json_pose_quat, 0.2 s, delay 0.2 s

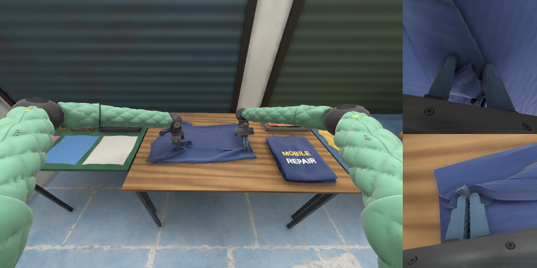R 785 -284 835, -70 -8 -71, -12 99 0, 4. L 792 150 827, 0 0 -100, 100 4 0, 36. Base. Head 0 41. Camera 152 0 1511, 74 0 -67, 0 -100 0
{"right": {"position": [0.785, -0.284, 0.835], "rotation": [0.383, 0.057, -0.922, 0.022], "gripper": 0.004}, "left": {"position": [0.792, 0.150, 0.827], "rotation": [0.001, 0.694, 0.720, 0.000], "gripper": 0.036}, "base": [0.000, 0.000, 0.000], "head": [0.002, 0.719]}

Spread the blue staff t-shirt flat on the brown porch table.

{"right": {"gripper": 0.000}, "left": {"position": [0.792, 0.151, 0.828], "rotation": [0.001, 0.694, 0.720, 0.001], "gripper": 0.027}, "head": [0.002, 0.718]}
